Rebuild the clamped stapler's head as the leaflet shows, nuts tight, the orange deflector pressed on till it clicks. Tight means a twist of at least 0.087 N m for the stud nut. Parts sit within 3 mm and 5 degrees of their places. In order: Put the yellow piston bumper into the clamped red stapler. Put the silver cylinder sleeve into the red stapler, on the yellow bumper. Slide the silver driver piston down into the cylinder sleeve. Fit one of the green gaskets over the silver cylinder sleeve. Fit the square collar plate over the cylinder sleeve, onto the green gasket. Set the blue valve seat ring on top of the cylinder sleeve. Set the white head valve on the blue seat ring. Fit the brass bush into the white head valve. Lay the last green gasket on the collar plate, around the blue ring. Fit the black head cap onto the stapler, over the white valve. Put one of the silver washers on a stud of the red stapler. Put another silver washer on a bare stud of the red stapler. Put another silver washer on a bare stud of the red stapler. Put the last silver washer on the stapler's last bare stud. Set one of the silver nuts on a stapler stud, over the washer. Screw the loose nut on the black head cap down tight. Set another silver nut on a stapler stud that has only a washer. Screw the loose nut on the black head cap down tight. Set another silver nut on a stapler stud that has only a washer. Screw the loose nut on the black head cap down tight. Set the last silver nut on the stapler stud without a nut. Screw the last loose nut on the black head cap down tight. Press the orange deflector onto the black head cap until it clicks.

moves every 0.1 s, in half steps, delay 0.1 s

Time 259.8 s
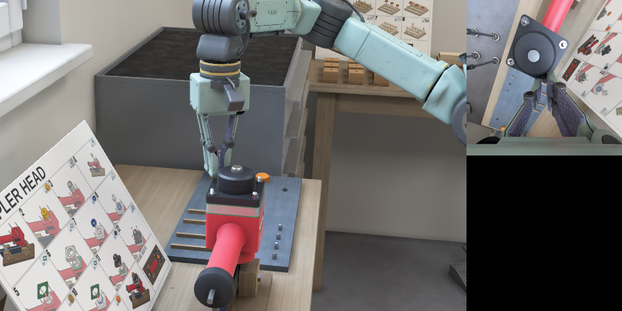C520 R497604530500600500405500468009e545557605

R502504501500546500500e496512502
R502504501500562500500
R502504501500564500500
R502504501500556500500
R500504500500534500510
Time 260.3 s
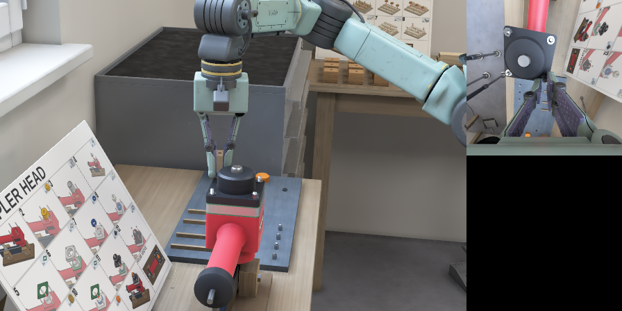C520 R498604530500600500400500505009e546557606

R497504501500482500505
R495504501502432501500
R493502500500404500500
R494502499500394500500
R494502499500396500500
